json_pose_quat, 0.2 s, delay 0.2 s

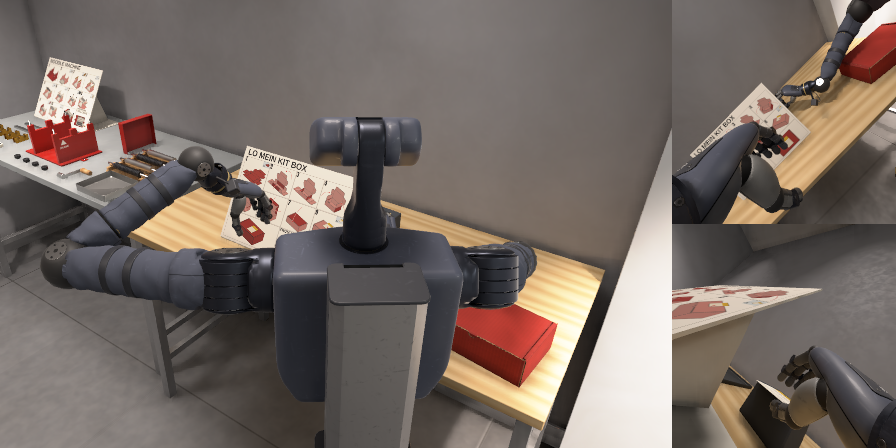R 698 -96 891, 85 19 -50, 49 10 87, 28, tips 15 25 124, 21 68 125, 4 68 125, -13 69 122, -27 71 109. L 420 219 1060, 5 -7 -100, -64 76 -9, 60, tips 15 -9 124, 21 -84 125, 4 -84 126, -12 -85 122, -28 -87 109. Base. Camera -689 98 1696, 87 -6 -50, -6 -100 2
{"right": {"position": [0.698, -0.096, 0.891], "rotation": [0.313, 0.544, 0.674, 0.390], "gripper": 0.028, "thumb": [0.015, 0.025, 0.124], "index": [0.021, 0.068, 0.125], "middle": [0.004, 0.068, 0.125], "ring": [-0.013, 0.069, 0.122], "little": [-0.027, 0.071, 0.109]}, "left": {"position": [0.420, 0.219, 1.060], "rotation": [0.013, -0.343, 0.938, -0.041], "gripper": 0.060, "thumb": [0.015, -0.009, 0.124], "index": [0.021, -0.084, 0.125], "middle": [0.004, -0.084, 0.126], "ring": [-0.012, -0.085, 0.122], "little": [-0.028, -0.087, 0.109]}, "base": [0.000, 0.000, 0.000]}

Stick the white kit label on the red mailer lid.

{"right": {"position": [0.728, -0.091, 0.881], "thumb": [0.015, 0.026, 0.124], "index": [0.021, 0.067, 0.125], "middle": [0.004, 0.069, 0.125], "ring": [-0.013, 0.068, 0.122], "little": [-0.028, 0.071, 0.109]}, "left": {"gripper": 0.059, "index": [0.021, -0.084, 0.126]}}
